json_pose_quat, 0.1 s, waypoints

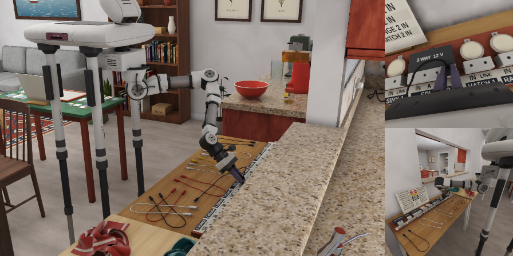R 812 -54 781, 72 0 -69, -1 -100 0, 11. Base. Camera 1321 -1523 1564, -43 84 -33, 89 45 -1
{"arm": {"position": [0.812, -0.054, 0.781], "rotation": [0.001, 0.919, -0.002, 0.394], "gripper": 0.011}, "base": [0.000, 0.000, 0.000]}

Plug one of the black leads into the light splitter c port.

{"arm": {"position": [0.811, -0.054, 0.783], "rotation": [0.000, 0.919, -0.002, 0.394], "gripper": 0.024}}
